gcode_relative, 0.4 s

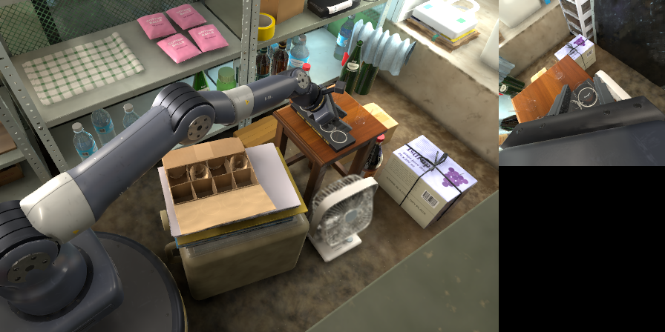R 879 -81 514, 62 -45 -64, -58 -81 1, 46. Base. Camera 149 -454 1298, 42 43 -80, 75 -65 5

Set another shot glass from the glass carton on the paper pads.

G91 G1 X-3.2 Y2.2 Z7.8 A0.0 B0.2 C0.0 S45.9
